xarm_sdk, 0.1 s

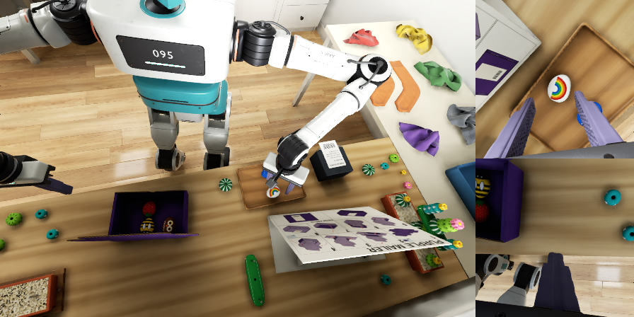R 435 -290 132, -2 17 -98, 9 -98 -18, 0. L 357 379 87, 7 13 -99, -45 -88 -15, 61. Base. Camera 589 163 819, -41 8 -91, -5 99 11
right.set_servo_cartesian([434.8, -290.0, 131.6, -169.9, 0.3, 5.5])
right.set_gripper_position(0)
left.set_servo_cartesian([356.7, 378.7, 86.9, -171.3, -0.1, -26.9])
left.set_gripper_position(404)
base.move(0.0, 0.0, 0.0)

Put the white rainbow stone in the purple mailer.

right.set_servo_cartesian([434.8, -290.1, 131.3, -169.9, 0.3, 5.5])
right.set_gripper_position(2)
left.set_servo_cartesian([357.3, 377.7, 86.9, -171.0, 0.1, -26.8])
